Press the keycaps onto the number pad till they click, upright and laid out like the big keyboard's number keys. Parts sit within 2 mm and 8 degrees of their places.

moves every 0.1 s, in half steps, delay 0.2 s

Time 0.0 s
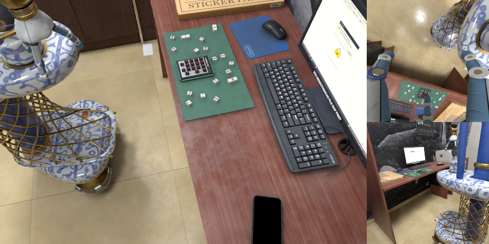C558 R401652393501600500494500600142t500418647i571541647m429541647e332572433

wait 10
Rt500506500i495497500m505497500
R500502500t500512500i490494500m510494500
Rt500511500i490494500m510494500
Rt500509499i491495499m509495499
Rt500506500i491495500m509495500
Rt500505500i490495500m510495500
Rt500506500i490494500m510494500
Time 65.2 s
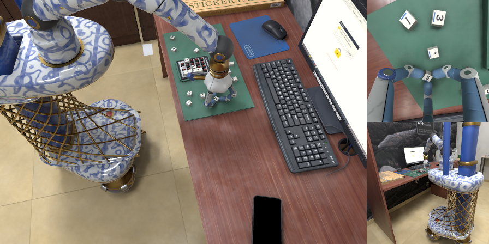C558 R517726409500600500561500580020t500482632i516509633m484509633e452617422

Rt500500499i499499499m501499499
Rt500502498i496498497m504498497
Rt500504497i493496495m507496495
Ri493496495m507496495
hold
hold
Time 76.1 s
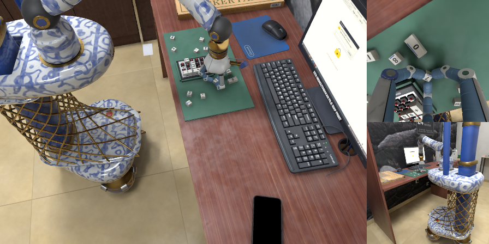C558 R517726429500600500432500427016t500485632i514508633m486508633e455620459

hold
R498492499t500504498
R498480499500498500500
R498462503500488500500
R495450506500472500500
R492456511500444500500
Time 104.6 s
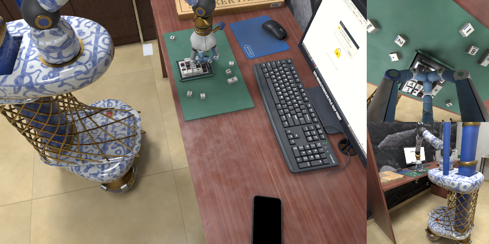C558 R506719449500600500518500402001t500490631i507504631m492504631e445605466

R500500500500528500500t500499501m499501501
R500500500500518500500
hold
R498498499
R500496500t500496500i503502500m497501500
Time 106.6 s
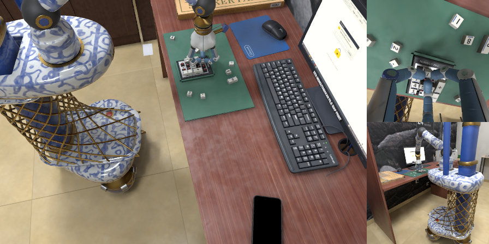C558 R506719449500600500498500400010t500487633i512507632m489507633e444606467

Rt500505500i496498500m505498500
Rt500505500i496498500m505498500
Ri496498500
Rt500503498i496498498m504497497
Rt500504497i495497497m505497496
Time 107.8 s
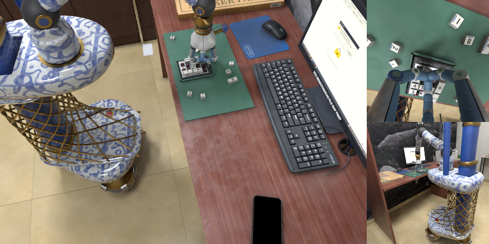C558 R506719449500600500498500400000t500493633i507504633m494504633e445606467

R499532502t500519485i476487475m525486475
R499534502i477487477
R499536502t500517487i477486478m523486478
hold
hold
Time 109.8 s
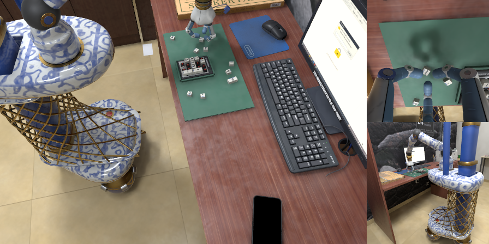C558 R506720482500600500465500406022t500481633i516509633m484510632e439611486

hold
R497508500
R495516504
R496522505
R498522503
R499518502
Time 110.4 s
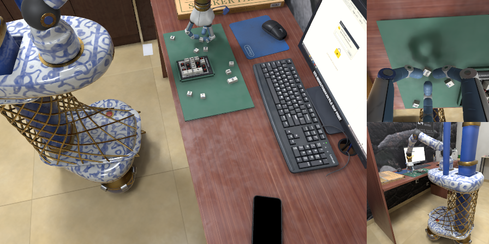C558 R505723483500600500465500406022t500481633i516509633m484510632e440613486

R498512499
R500506500
hold
hold
Rt500503500i498499500m502499500
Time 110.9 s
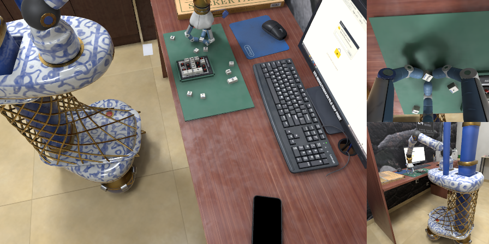C558 R505726483500600500465500406022t500481633i516509633m484510632e441614486

Rt500506500i496498500m504497500
hold
Rt500505500i498499500m500499500
Rt500500499i497499498m502499498
Rt500502497i495497496m506497496
Rt500504496i492495494m509496494
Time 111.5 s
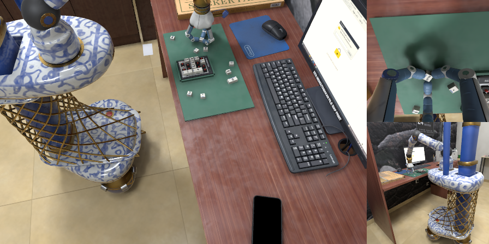C558 R505726483500600500465500406016t500486633i514509633m485508633e441614486

Rt500504497
hold
Ri492496495
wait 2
R501492498
R500480497500498500500
R499462494499486502500
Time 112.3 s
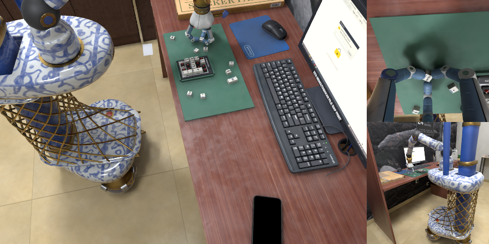C558 R505726483500600500465500406016t500485632i514508633m486508633e440614486

R499452487500470503500
R500458473502444501500
R498474459500418500500
R498488454500402500500e506478457
R501496451502396501500
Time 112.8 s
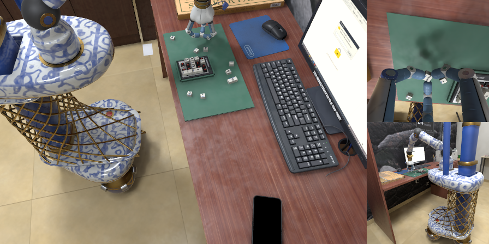C558 R505716479500600500496500400016t500485632i514508633m486508633e439606480

R499500450500394503500
R499500447499394502500
R499498450500394500500
R499500450502394501500
R500500453502398501500
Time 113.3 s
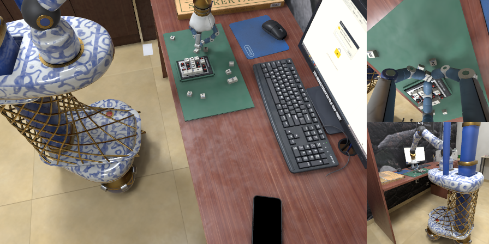C558 R505715465500600499580500440016t500485632i514508633m486508633e442602466

R499500457500408500500
R499504467500432500500
R500508480500458500500
R500510490500480500500
R500508497
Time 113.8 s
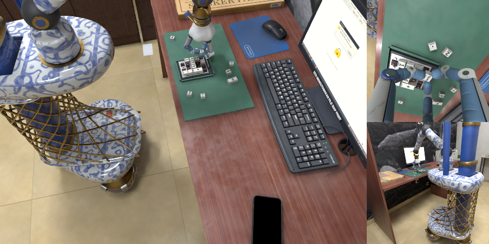C558 R505716455500600500599500515016t500485632i514508633m486508633e443600454

R500506500
R500502500500500500500
hold
hold
hold
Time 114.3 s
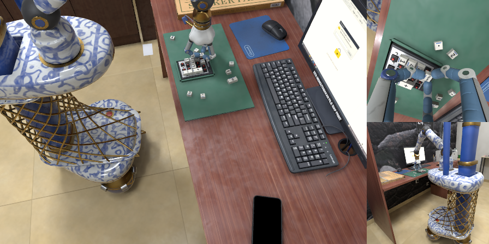C558 R505718454500600500598500521016t500485632i514508633m486508633e444601454

Ri491497494m509497495
hold
hold
R497502500500498500500
R497506500
R497506500
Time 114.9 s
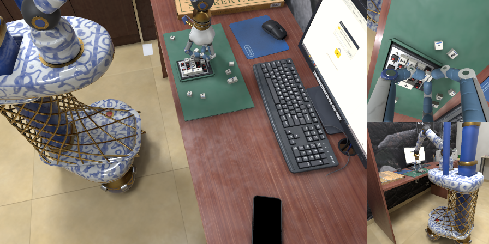C558 R505718454500600500598500521016t500485632i514508633m486508633e444601454

R500506500
R500506500
hold
hold
Rt500503498m509497494
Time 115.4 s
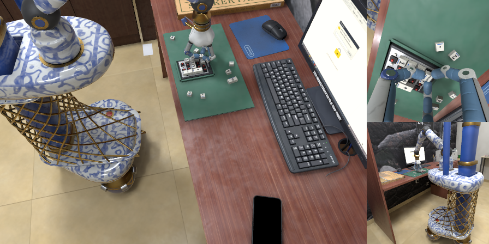C558 R505719454500600500598500522016t500485632i514508633m486508633e444602454

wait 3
Rt500502499i495498497m505499497
Rt500501500i499500500m501500500
Rt500499500i501500500m499500500
Rt500498500i502501500m498501500
Rt500497500i502501500m498501500
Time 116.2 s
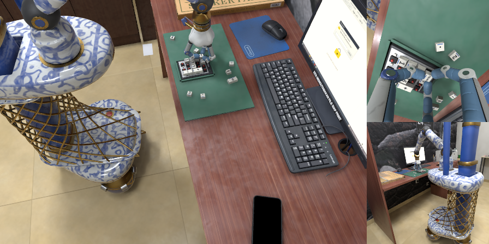C558 R505719454500600500598500521016t500485632i515508633m485508633e444602454

Ri502501500m498501500
Rt500498500i501501500m499501500
Rt500498500
hold
hold
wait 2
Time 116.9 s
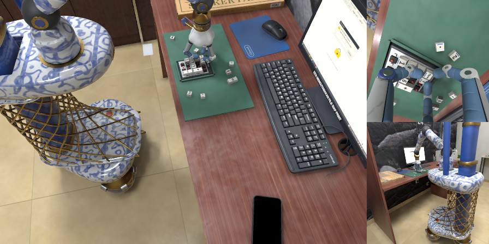C558 R505719454500600500598500521023t500481632i517510633m483510633e444602454

R500496500t500505501i495497500m505497500
R500494500
Rt500505500
Rt500505500i495497500m505497500
Rt500505500i495497500m505497500
Rt500505500i495497500m505497500
R500504500t500505499i495497499m505497499
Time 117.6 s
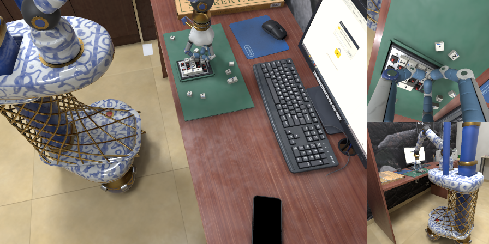C558 R505719454500600500598500521009t500488633i511506633m489506633e444601454

R500508500t500505499i495497499m505497499
R500510500t500502499i497498498m503499498
R500516500t500505496i492496494m507496494
R500524500t500512491i484491486m516491486
R500530500500500503500t500518486i477487477m523487477
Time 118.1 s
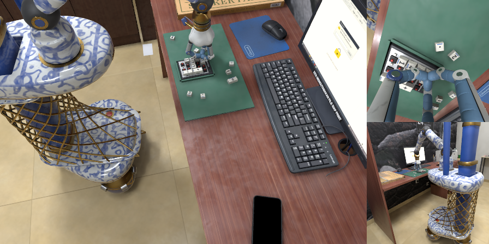C558 R505719454501600500598499522000t500492633i507504633m493504633e445602454

R500530500
R498534499
Rm522488480
hold
hold
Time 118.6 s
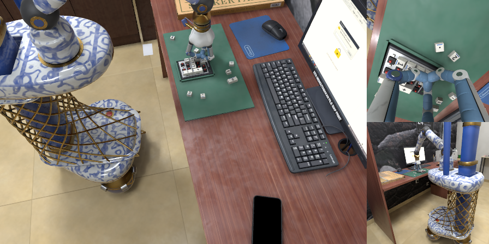C558 R505720454501600500598499522000t500494630i506503630m494503630e445603454

R498512499t500515490i480489482m520489483
R497492500t500507496i489494492m511494492
R490480510499504502500t500493501i504503500m495503500
R478474524500510500500t500487502i511506502m489506502
R459482547500520500500
R441494568500530500500
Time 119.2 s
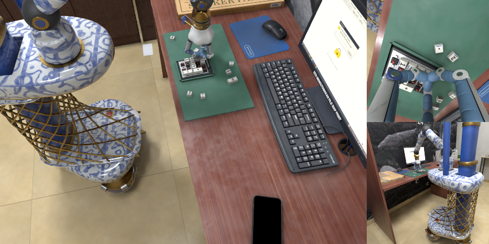C558 R502717457500600500598500518005t500488631i509505631m491505630e442600455

R427498580500538500500m497502501
R422500584500540500500i501501500
R426508582500538500500
R432514577500534500500
R450516555500524500500
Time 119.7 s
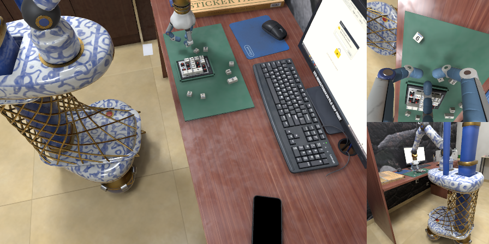C558 R484717477500600500599500485021t500481633i516509633m484509633e431593468

R468514534500516500500
R485510514
R496504505
hold
hold
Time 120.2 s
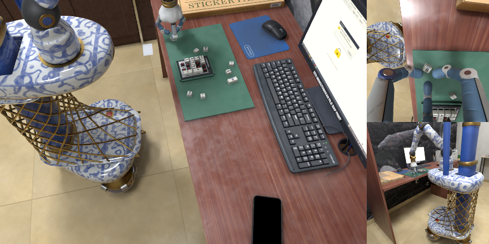C558 R476720486500600500596499472021t500481633i516509633m484509633e428593474

hold
R499508502
R499518504502500501500
R500522503
R499524502
R499518502
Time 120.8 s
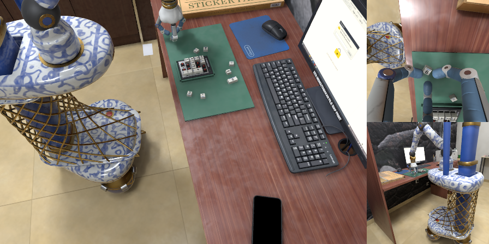C558 R476722486500600500596500472021t500481633i516509633m484509633e430594475

R500512500
hold
hold
R500500500t500503500i497499500m503499500
Rt500506500i496497500m505498500
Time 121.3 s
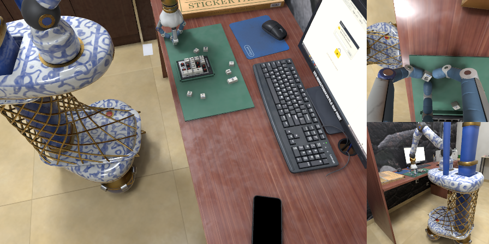C558 R476726487500600500596500472021t500481633i516509633m484509633e432596475

Ri496497500m505497500
Rt500500499i499499499m501499499
Rt500501498i496498497m503498497
Rt500504496i493497495m506496495
Ri492496495m507496495
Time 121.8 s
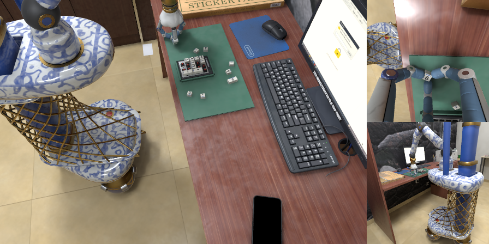C558 R476726487500600500596500472016t500484633i514508633m486508633e432596475

Rt500505497i493496495
hold
hold
R500492500
R500480497500498500500
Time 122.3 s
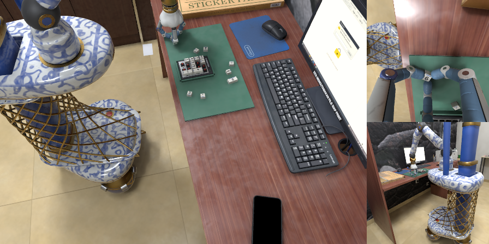C558 R476726487500600500596500472016t500484632i514508632m486508633e432596475

R504464491500488500500
R512452479499472502500
R524458460499446502500
R534474443500420500500e512490452
R542488432500406500500
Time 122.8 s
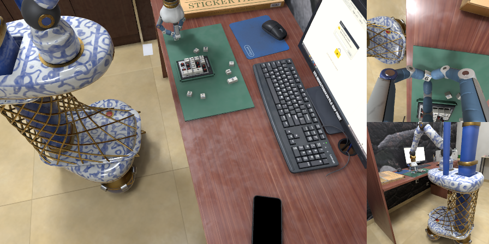C558 R479717482500600500600500494016t500484632i514508632m486508633e429591469

R544496428500400500500
R544500426500398500500
R544500426500396500500
R546500427500396500500
R544500428500398500500
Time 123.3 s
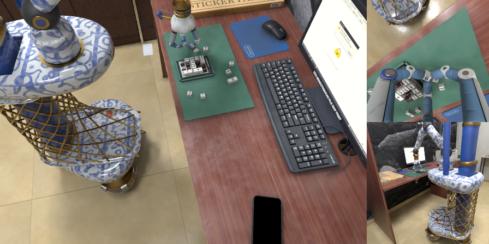C558 R490715463500600500565500576016t500484632i514508632m486508633e436593452

R541500431500402500500
R539500437500410500500
R527504453500432500500
R516510472500458500500
R507510487500480500500
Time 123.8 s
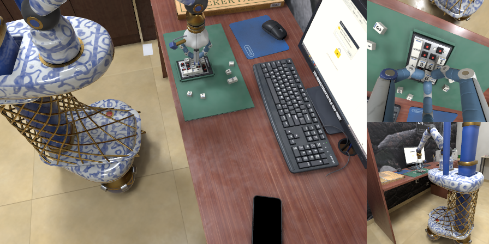C558 R501716446500600500487500599016t500484632i514508632m486508633e442598436

R504510495m508497495
hold
hold
hold
hold
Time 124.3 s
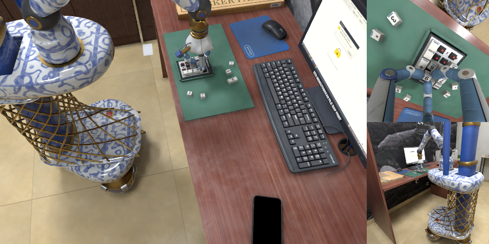C558 R502718444500600500479500598016t500484632i514508632m486508633e443600434

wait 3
R502502501500502500500
R502504501
R500506500500502500500
R500506500
R500506500
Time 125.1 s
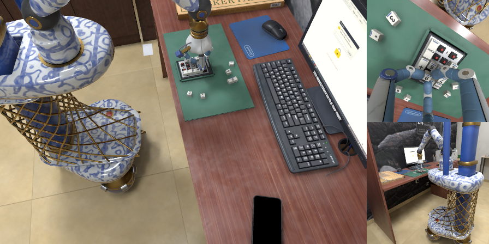C558 R502718444500600500480500598015t500484632i514508632m486508633e443600434

R500504500
hold
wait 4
Rt500502499i496498498m504498497
Rt500499500i499500500m501500500
Ri501500500m499501500
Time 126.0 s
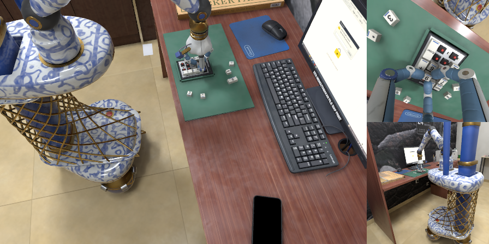C558 R502719444500600500480500598016t500484632i514508632m486508633e444601434

Rt500498500i502501500m498501500
Rt500498500i502501500m498501500
hold
Ri501501500m499501500
hold
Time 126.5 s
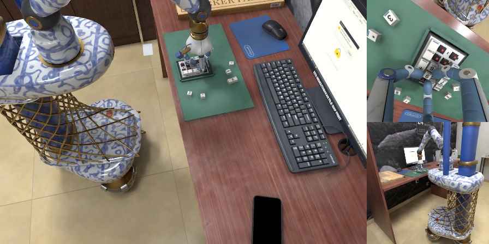C558 R502719444500600500480500598020t500481632i516509633m484509633e444601434

hold
Rm499500500
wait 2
R498496499t500505500i496497500m505497500
R498494499
Rt500505500i496497500
Rt500504500i495498500m505498500
Rt500499500i499500499m501500499
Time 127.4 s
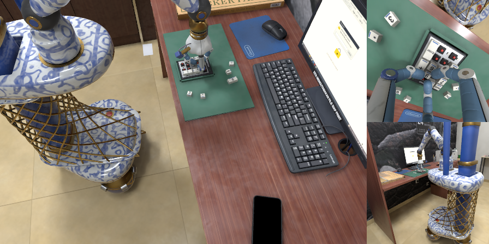C558 R502719444500600500480500598013t500486632i513507633m487507633e443600434

R500500500t500504498i494497496m507496496
R500502500t500502500i498499500m502499500
R500504500t500503499i496498498m504497498
Rt500506496i491495494m508495494
Rt500500501i501500501m499501501
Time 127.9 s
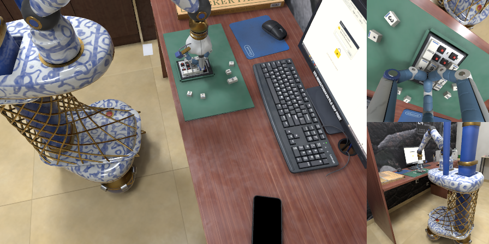C558 R502719444500600500480500598003t500489632i508505631m492505632e444601434

R500500500500492500500m498502502
R500500500500484500500
R500500500500480500500i501501501
R500500500500482500500
R500500500500488500500
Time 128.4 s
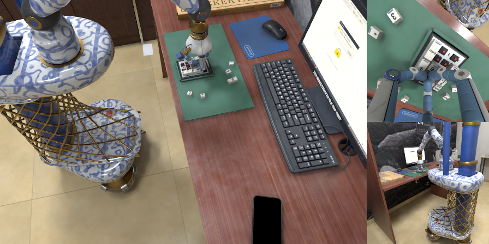C558 R502719444500600500471500596004t500490632i509505632m492505632e444601433

hold
R498498499
R498496499t500497500i503502500m497502500
R500496500t500493500i506504500m494504500
hold
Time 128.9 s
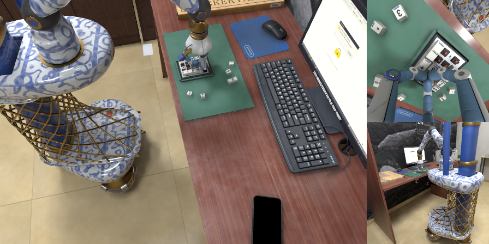C558 R502719444500600500466500594005t500489633i509505632m491505632e443601433

hold
hold
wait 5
Rt500505500i496497500m504497500
hold
R500498500t500505500
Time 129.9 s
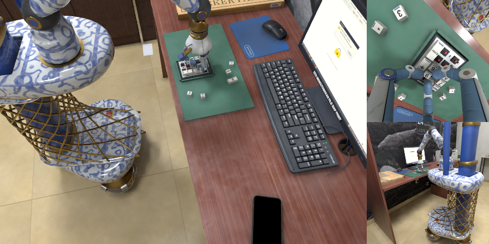C558 R502719444500600500466500594017t500484633i514508632m486508632e443601433

Rt500504500i496498500m504498500
Rt500504500i496498500m504498500
Rt500504500i496498500m504498500
Rt500505500i496498500m504498500
Rt500505500i496498500m504498500
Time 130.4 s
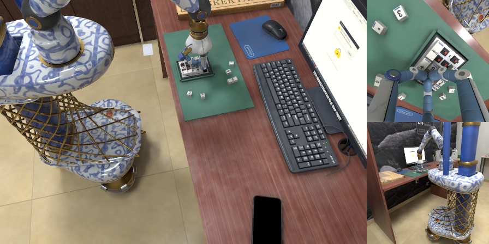C558 R502718444500600500466500594002t500491633i508505633m492505633e443600433

Rt500502499i497498498m503498498
Rt500503498i496497497m504497497
R500502500m505497497
R500506500i496497497
R500510500
R500514500t500506496i492495494m508495494
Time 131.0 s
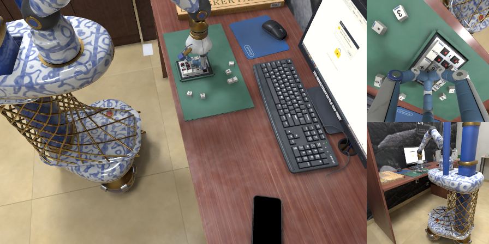C558 R502719444500600500466500594000t500493633i507504633m493504633e443601433

R500520500t500513490i483490485m517490485
R498528499t500519484i476486475m524486475
R498530499i477487477
R498532499i477487478
R498534499m522486478
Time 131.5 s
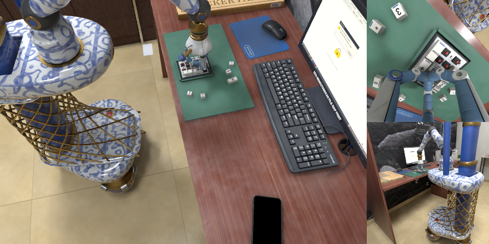C558 R502720444501600500466501594000t500495631i506503631m495504631e444601433

Rt500517487
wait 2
R498512499t500516489i479488481m521488481
R498492496500502503500t500508495i488493491m512493491
R495482484502508501500t500493500i503502499m496502499
R491476469500518500500t500486501i511506501m489506501
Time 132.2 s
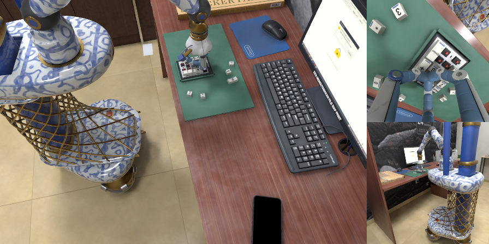C558 R502720444500600500466500594000t500495632i506503631m495504632e444601433

R482482440500538500500t500488501
R475494415500552500500
R470506402500560500500
R472514406500558500500
R480516429499544502500
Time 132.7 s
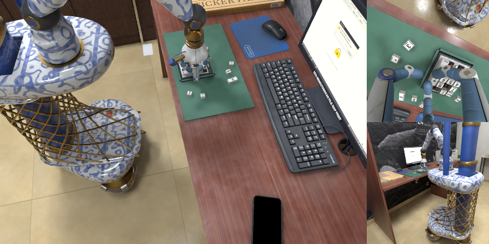C558 R497717426500600500503500600021t500481633i516509632m484509633e439597427

R486516455499528502500
R492510480
hold
R500500500498500499500
hold
